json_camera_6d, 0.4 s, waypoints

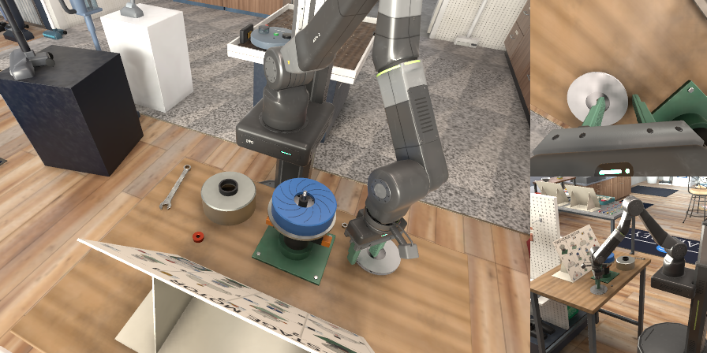R 223 176 690, -3 72 69, -94 22 -28, 49. Base. Camera 614, 4 -72 -69
{"arm": {"position": [0.223, 0.176, 0.690], "rotation": [0.352, 0.658, -0.666, -0.936, 0.221, -0.275], "gripper": 0.049}, "base": [0.000, 0.000, 0.000]}

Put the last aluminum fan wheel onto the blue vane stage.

{"arm": {"position": [0.223, 0.177, 0.692], "rotation": [0.352, 0.658, -0.666, -0.935, 0.221, -0.276], "gripper": 0.009}, "base": [0.000, 0.000, 0.000]}
